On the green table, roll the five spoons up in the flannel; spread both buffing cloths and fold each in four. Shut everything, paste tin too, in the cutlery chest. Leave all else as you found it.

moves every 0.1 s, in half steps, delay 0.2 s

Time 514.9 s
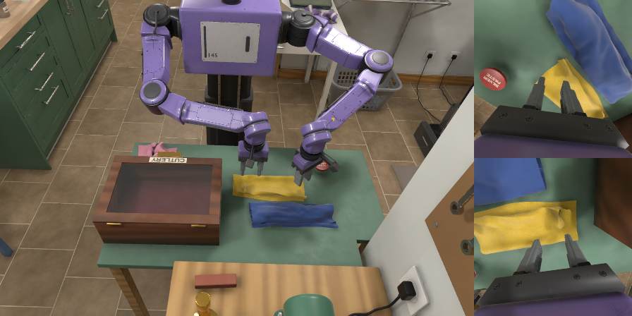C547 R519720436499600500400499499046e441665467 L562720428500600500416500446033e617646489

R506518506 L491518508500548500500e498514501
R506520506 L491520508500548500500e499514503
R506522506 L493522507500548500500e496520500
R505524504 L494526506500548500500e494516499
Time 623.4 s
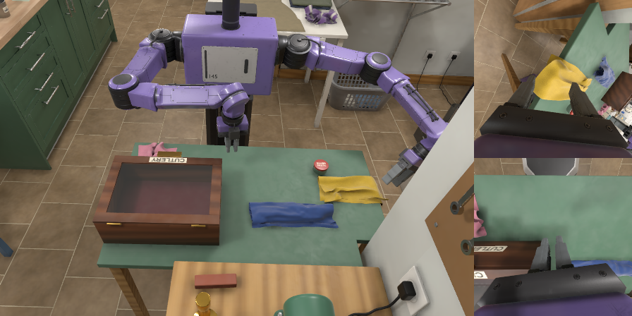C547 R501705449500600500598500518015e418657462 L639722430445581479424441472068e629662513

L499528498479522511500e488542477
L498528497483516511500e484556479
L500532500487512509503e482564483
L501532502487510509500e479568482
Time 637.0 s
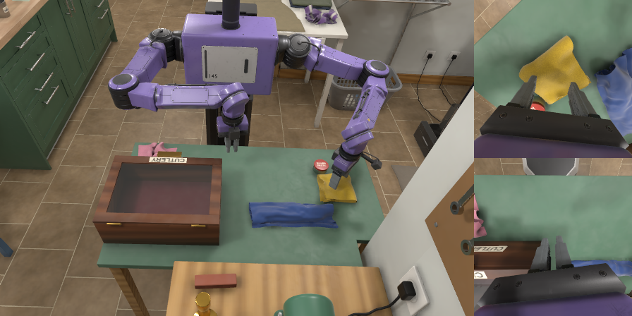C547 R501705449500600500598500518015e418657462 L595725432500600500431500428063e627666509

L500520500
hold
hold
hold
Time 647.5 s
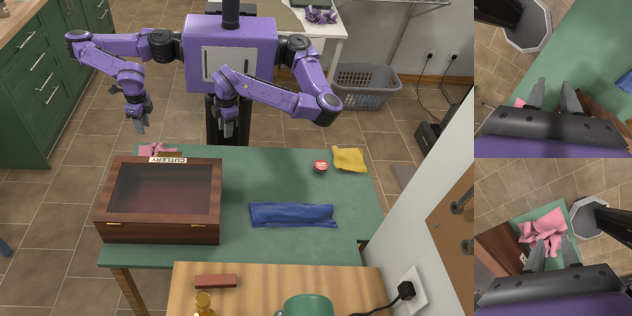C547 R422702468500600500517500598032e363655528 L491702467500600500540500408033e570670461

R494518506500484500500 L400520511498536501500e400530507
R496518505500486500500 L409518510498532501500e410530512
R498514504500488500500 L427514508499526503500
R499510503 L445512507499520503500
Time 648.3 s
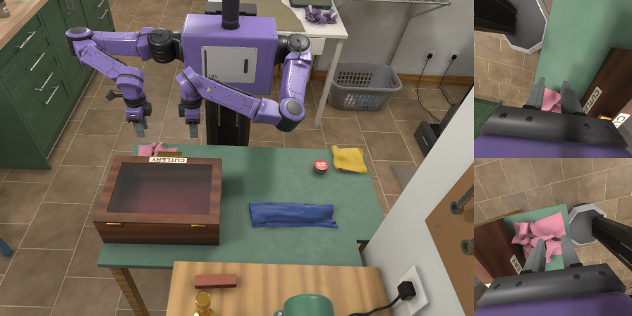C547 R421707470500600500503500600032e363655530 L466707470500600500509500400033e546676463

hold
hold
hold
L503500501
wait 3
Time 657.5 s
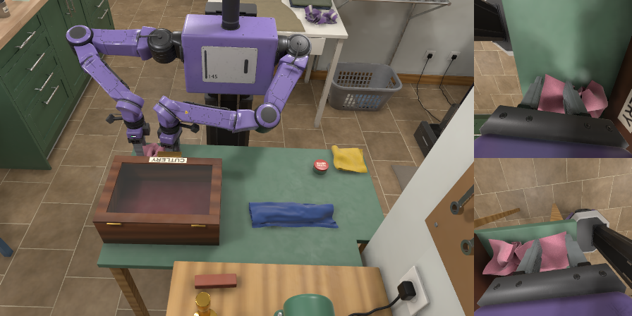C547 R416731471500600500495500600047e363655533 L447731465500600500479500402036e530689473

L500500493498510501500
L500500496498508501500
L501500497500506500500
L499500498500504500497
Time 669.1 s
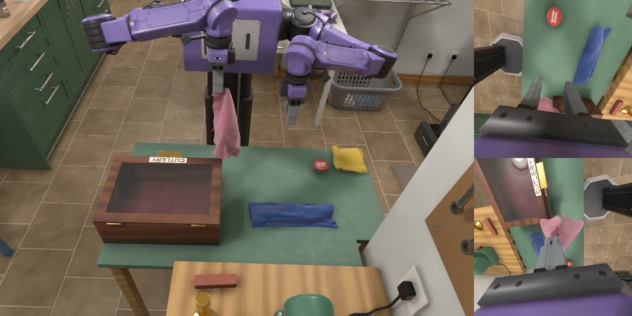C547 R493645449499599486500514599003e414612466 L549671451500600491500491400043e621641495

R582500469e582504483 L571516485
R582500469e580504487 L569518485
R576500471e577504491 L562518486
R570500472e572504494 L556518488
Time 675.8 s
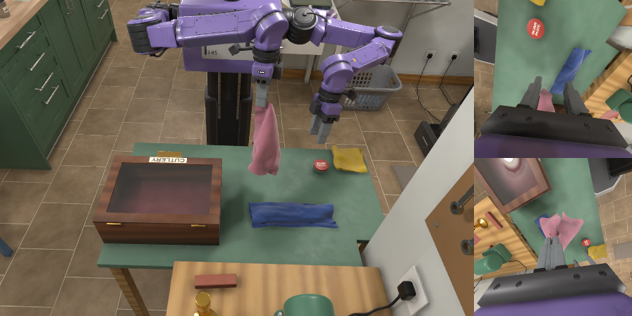C547 R521645434500599485531514594003e442610463 L567681439490596473526476406044e630636515

R506500484498534494500 L481508474477472517500
R506498484500534493500 L481508477479472518500
R506498484500536493500 L481508477479474518496
R505498482500536493500 L480508480479474518500
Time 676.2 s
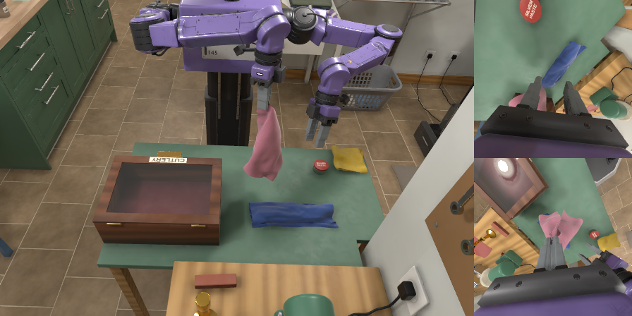C547 R522645431501599485548513587003e443609464 L565682434487591460542469415044e630636517

R506500484500536496500e512494504 L478508481477474517500
R505500482500534496500 L479508482477474517500
R505500485498534494500 L478506483477472517500
R505500485498534494500 L479506485477472517500
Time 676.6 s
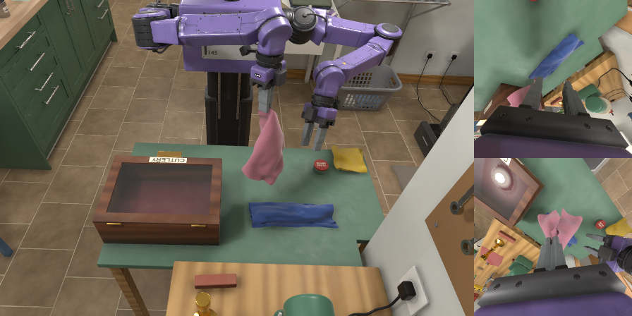C547 R523645429501599485565511575003e445608465 L562684431485584447557464426040e630636518

R505498485498534494500 L478504488477474517497
R505498485500532496500 L479504490477474517500
R506498484500530496500 L479504492477474517500
R506500484500530496500e514498503 L479504492477472517500
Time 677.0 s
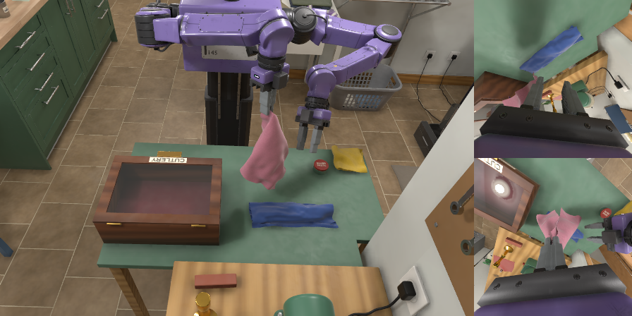C547 R524645426501599484578509562003e447606465 L558685429487575435571461441037e630637518

R506500484498530494500e513500501 L477504491477472517500
R505500485498528494500e510500501 L476504492477472517500
R505500485500528496500e512498504 L473504491477474517497
R505500485500528496500e512498504 L472504494477474517500
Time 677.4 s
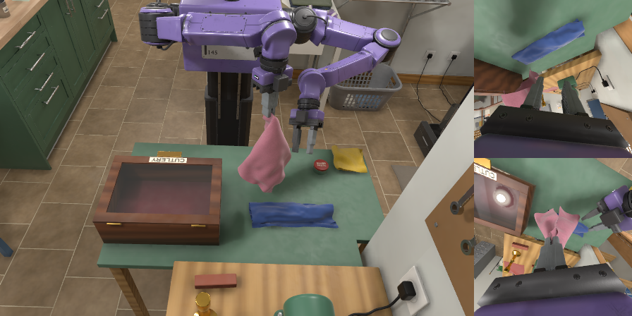C547 R525645424501599484587507549003e449606466 L555685427491566425582462457037e629641515

R506500487500528496500 L472502494477474517500
R506500487500528496500 L472502494479472518500e479554466
R505498485500528496500 L472502494479472518497e473560465
R503498486500530496500 L471502495477472517500
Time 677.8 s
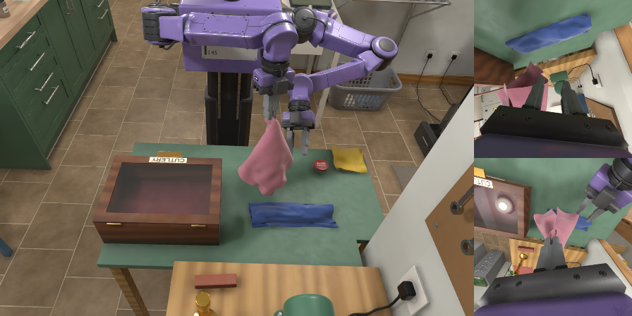C547 R526645422501599484594505535003e451605467 L551686426497556417590466474034e627647510

R505498485498530494500 L471500495477472517500
R506500487498528494500 L469500496477472517500
R506500487498528494500 L469502496477472517500
R504500488500528496500 L467502497477474517500
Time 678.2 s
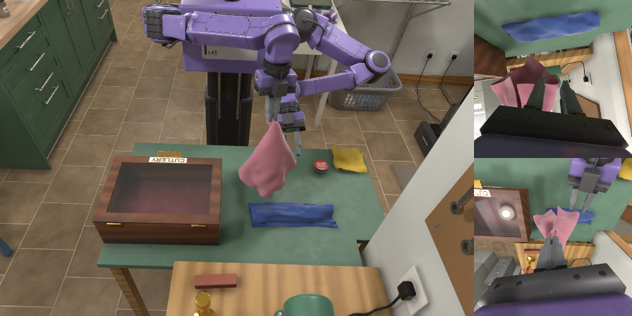C547 R527645419501599483598502519003e453604467 L546686425505545411596473492031e622657504

R504498488500528496500 L467502497477474517497
R504498488500528496500 L466502498477472517500e444558464
R505498485500530496500 L466502498479472516500e439552460
R503500486500530496500 L464500499479472516500e437544457
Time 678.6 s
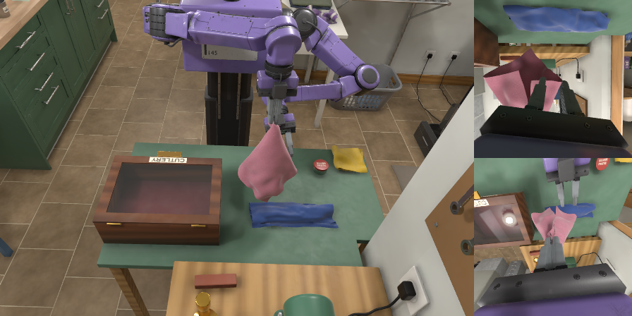C547 R527645417501599483600500504003e455604468 L541687425515535408598482509028e613668499

R504500488500528496500 L464500499479474516500e435540461
R504500488500526496500 L467500500479476516500e437534464
R504500491498524497500 L468500502481478515497e441534471
R504498491498520497500 L474500500483482511500e449528480
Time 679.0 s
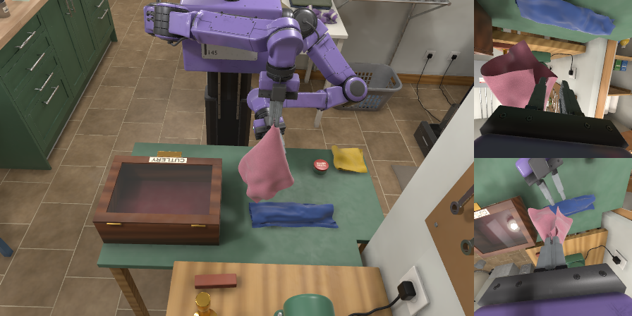C547 R528645415500599483599498488003e458604469 L536687424526527407597492525028e603674493

R503500493499514498500 L479500501488486508500e458524486
R502498496499510498500 L487500501e474514493
L494500502497496502500e486508497
R500500500 Le494502499
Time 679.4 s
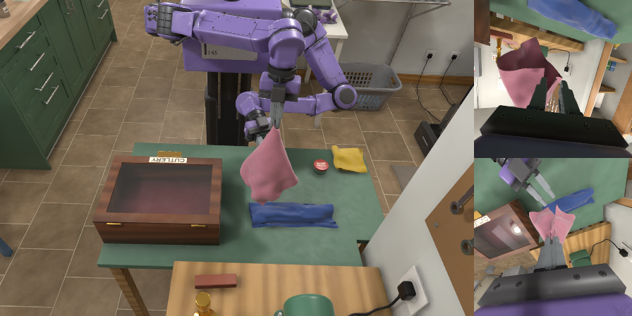C547 R529645414500598483598496479003e460604470 L532687424533521408594499534025e596678490

hold
hold
hold
hold
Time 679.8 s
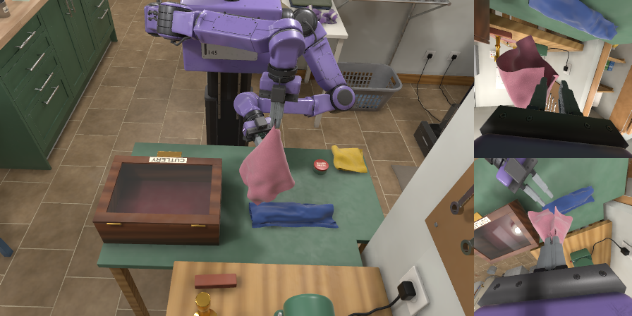C547 R529645414500598482597496478003e460604470 L532687425534521408594500534025e596679490

hold
hold
hold
hold
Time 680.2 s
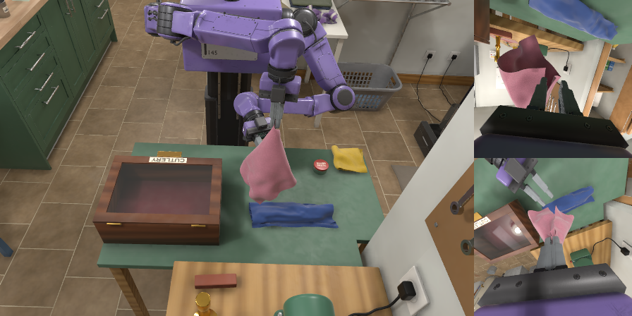C547 R529645414500598482597496478003e460604470 L532687425534521408594500534025e596679490

hold
hold
hold
hold
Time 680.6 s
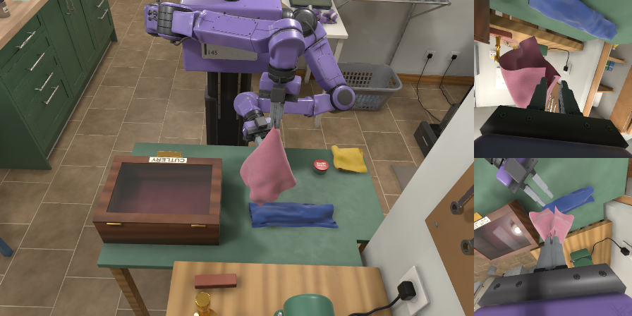C547 R529645414500598482597496478003e460604470 L532687425534521408594500534025e596679490

hold
hold
L501500494
L507502488500500500497e507484488
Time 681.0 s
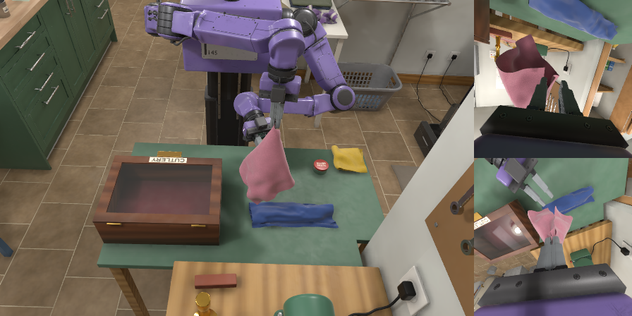C547 R529645414500598482597496478003e460604470 L532687425534521408594500534025e596679490

L512502478e510470479
L517502470e514460474
L518502465e515454471
L519504462e514450470
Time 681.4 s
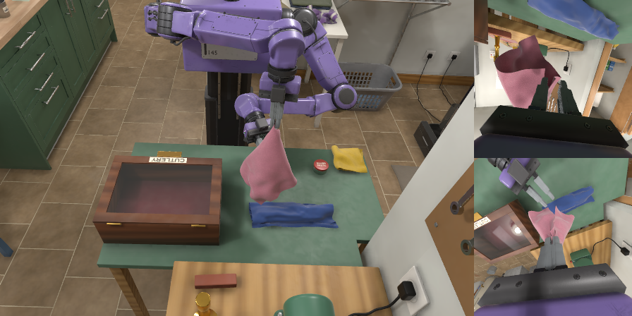C547 R529645414500598482597496478003e460604470 L533687422534520408594500534022e597675487

L517502460e513448468
L519502459e509448470
L516500461e507458477
L515500464
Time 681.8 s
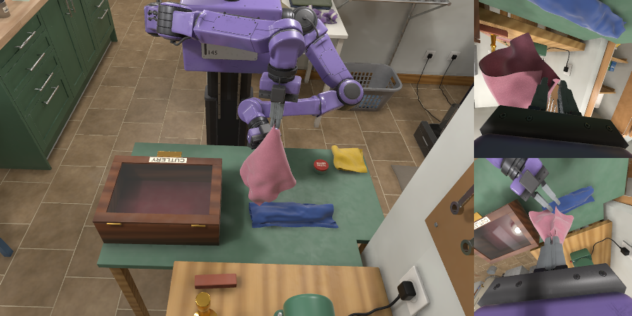C547 R529645414500598482597496478003e460604470 L536688416534520408594500534022e600667482

L512500471
L508500479
L506500487
hold
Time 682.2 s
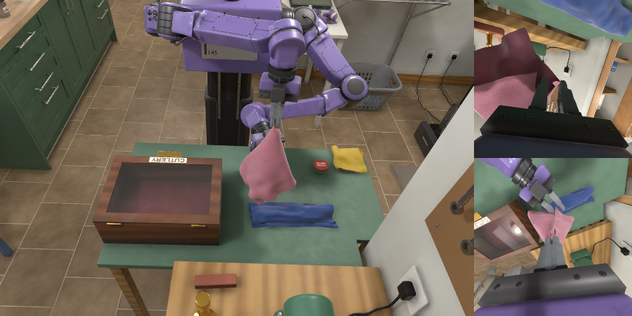C547 R529645414500598482597496478003e460604470 L538688411534521408594500534022e600663480

L501498497
hold
hold
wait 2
L498500501
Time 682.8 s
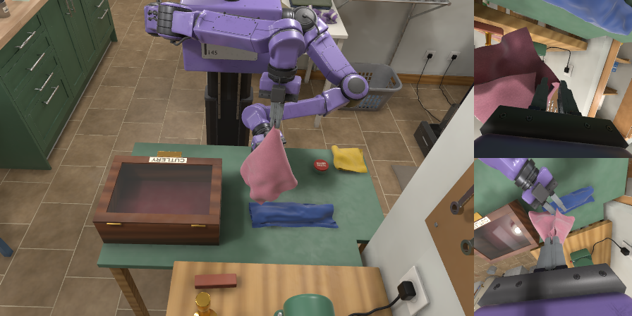C547 R529645414500598482597496478003e460604470 L539688410534521408594500534022e601663480

hold
hold
hold
hold
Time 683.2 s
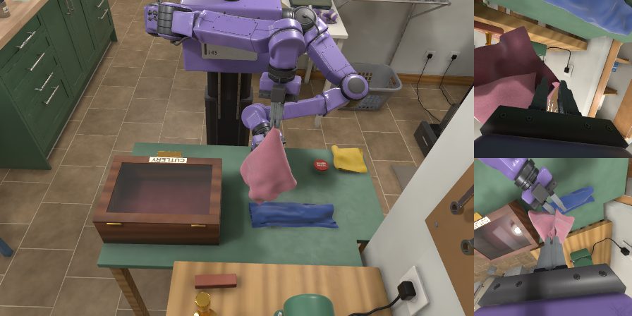C547 R529645414500598482597496478003e460604470 L538688410534521408594500534022e600663480

hold
L499500498
L501500497
L503502493
L505502492
L505502492
L505500492
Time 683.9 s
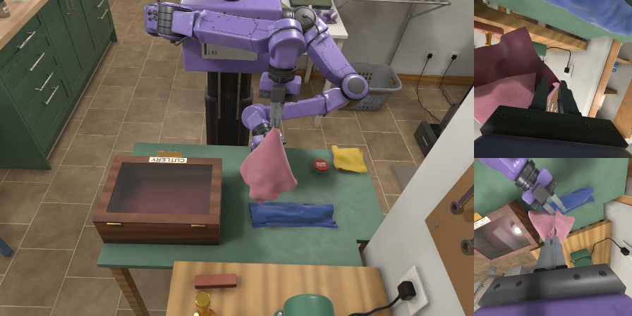C547 R529645414500598482597496478003e460604470 L539688409534521408594500534022e600662480

hold
L501500497
hold
hold
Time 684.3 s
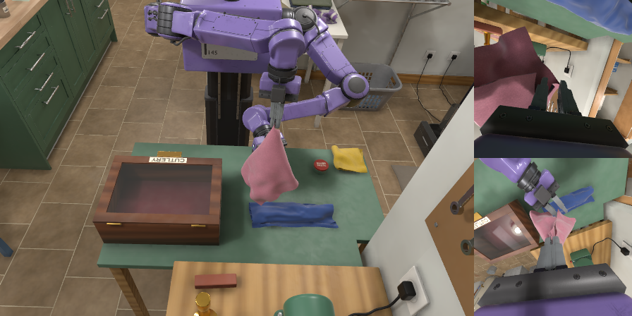C547 R529645414500598482597496478003e460604470 L539688408534521408594500534022e601662480

hold
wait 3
L500500500500500500494
hold
hold
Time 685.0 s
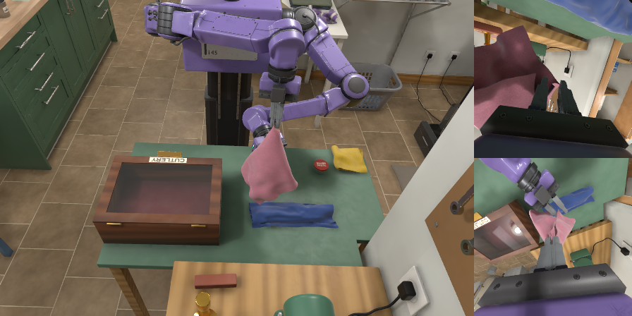C547 R529645414500598482597496478003e460604470 L539688408534521408594500534016e601662480

hold
hold
hold
hold
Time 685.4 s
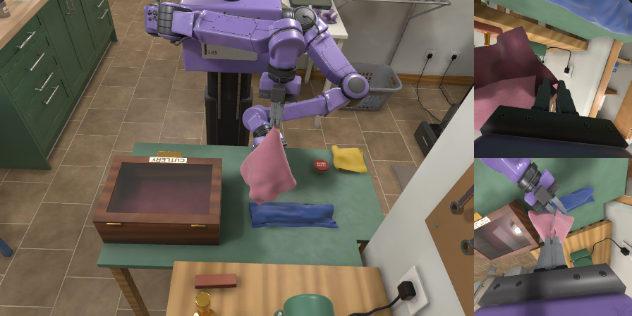C547 R529645414500598482597496478003e460604470 L539688408534521408594500534016e601662480

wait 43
L500500500500500500494
hold
hold
hold
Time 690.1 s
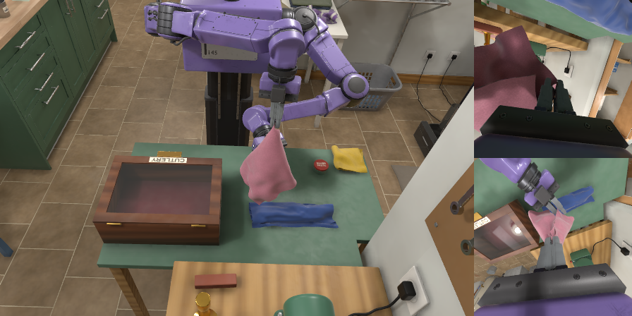C547 R529645414500598482597496478003e460604470 L539688408534521408594500534010e601662480

L498498501500500500497
hold
hold
L501500502
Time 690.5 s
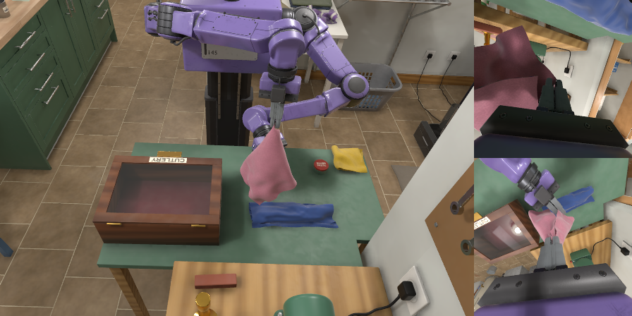C547 R529645414500598482597496478003e460604470 L539688408534521408594500534006e601662480

hold
hold
L500500500
hold
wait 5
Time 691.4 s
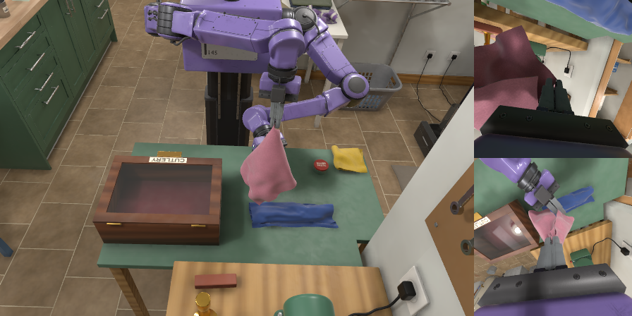C547 R529645414500598482597496478003e460604470 L539688408534521408594500534006e601662480

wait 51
L500500500500500500507
hold
hold
hold
L500500500500500500493
L498500501500500500493
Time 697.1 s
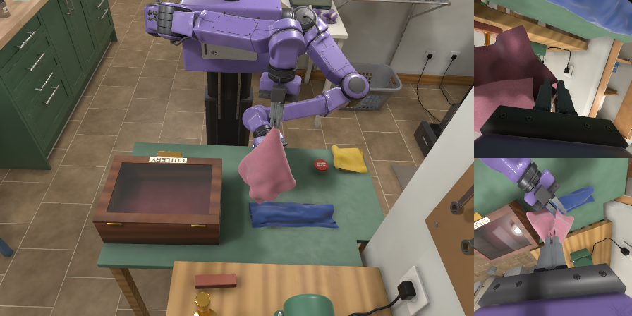C547 R529645414500598482597496478003e460604470 L539688408534521408594500534013e601662480

hold
hold
hold
hold
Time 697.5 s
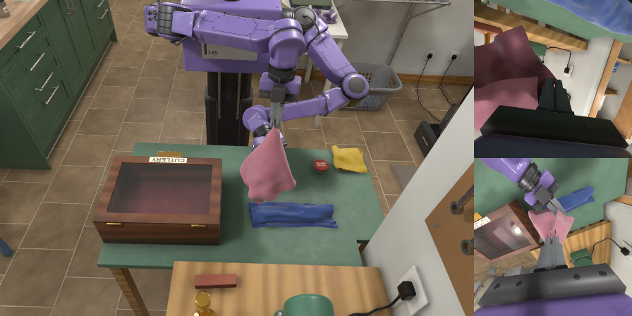C547 R529645414500598482597496478003e460604470 L539688408534521408594500534006e601662480

hold
hold
hold
hold
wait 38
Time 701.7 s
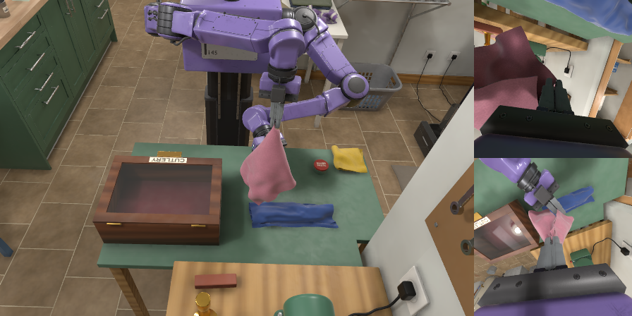C547 R529645414500598482597496478003e460604470 L539688408534521408594500534006e601662480

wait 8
R500500500501496502500 L504498500503502498500
R497502499499490503500 L509496499506506494500
R497504499499482506500 L515494498509512487500e527462502
R496504498495476508500 L521494499511516484500e533444500
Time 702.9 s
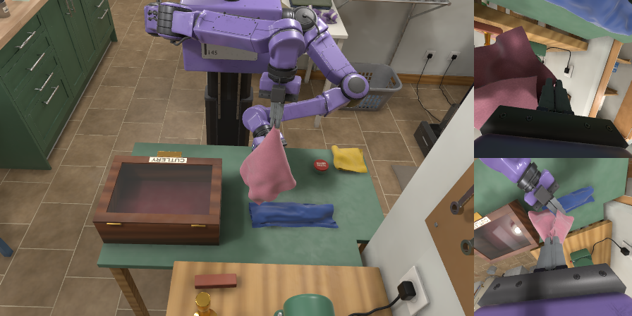C547 R529645414500598482598496479003e460604470 L539688408533521408594499534006e601661480

R496506498496474509500 L525492498514520481500e539434506
R495506496495472510500 L525492498516522480500
R495506496496470512500e500510496 L525490498517522478500
R495506496496468512500 L525490498517522478500
